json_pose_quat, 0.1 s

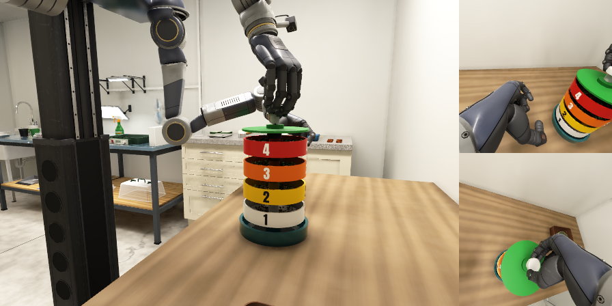R 473 4 267, -18 12 -98, 82 -53 -22, 24, tips 15 28 124, 21 66 126, 4 67 125, -12 60 122, -27 62 109. L 470 174 160, 1 -71 -71, -100 -1 0, 29, tips 16 -16 107, 16 -77 108, 6 -43 74, -10 -40 66, -22 -40 59. Base. Camera 605 -563 268, -38 91 -16, 92 38 -1
{"right": {"position": [0.473, 0.004, 0.267], "rotation": [0.098, -0.874, -0.474, 0.053], "gripper": 0.024, "thumb": [0.015, 0.028, 0.124], "index": [0.021, 0.066, 0.126], "middle": [0.004, 0.067, 0.125], "ring": [-0.012, 0.060, 0.122], "little": [-0.027, 0.062, 0.109]}, "left": {"position": [0.470, 0.174, 0.160], "rotation": [0.268, 0.655, -0.652, 0.272], "gripper": 0.029, "thumb": [0.016, -0.016, 0.107], "index": [0.016, -0.077, 0.108], "middle": [0.006, -0.043, 0.074], "ring": [-0.010, -0.040, 0.066], "little": [-0.022, -0.040, 0.059]}, "base": [0.000, 0.000, 0.000]}

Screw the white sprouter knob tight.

{"right": {"position": [0.474, 0.003, 0.266], "rotation": [0.109, -0.964, -0.241, 0.029], "gripper": 0.009, "thumb": [0.019, 0.056, 0.113], "index": [0.020, 0.049, 0.120], "middle": [0.004, 0.059, 0.122], "little": [-0.027, 0.063, 0.109]}, "left": {"thumb": [0.016, -0.017, 0.107], "little": [-0.021, -0.040, 0.059]}}
